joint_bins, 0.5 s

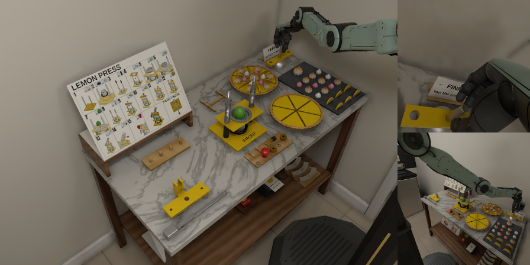R joints 32 51 32 5 -46 -9, 769 -390 108, 0 -1 -100, 91 -42 0, 30, tips 20 32 149, 31 80 150, 8 81 150, -13 48 80. Torso joints 715. Base. Camera -173 969 1116, 54 -46 -71, -66 -75 -1

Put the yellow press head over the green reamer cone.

128 128 127 128 128 128 40 128 133 129 128 123 128 128 124 128 128 128 128 128 128 128 128
